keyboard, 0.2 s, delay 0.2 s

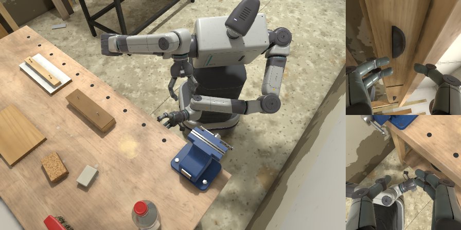R 28 772 599, 7 86 -51, -99 2 -10, 50, tips 0 -34 146, 12 32 146, -12 33 146. L -108 964 563, -85 -21 -48, 18 -98 10, 42, tips 0 29 130, 12 -34 132, -12 -28 131. Camera 1014, -2 84 54, 100 2 0

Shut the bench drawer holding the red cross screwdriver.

L> d6 w6 l1 x3
